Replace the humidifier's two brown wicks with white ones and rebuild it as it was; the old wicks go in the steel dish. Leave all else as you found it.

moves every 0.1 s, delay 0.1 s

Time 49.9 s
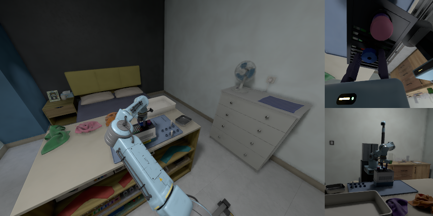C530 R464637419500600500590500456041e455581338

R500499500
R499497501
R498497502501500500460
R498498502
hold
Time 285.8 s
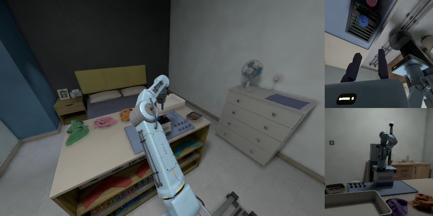C530 R499604426500600500596500471042e481564347

done
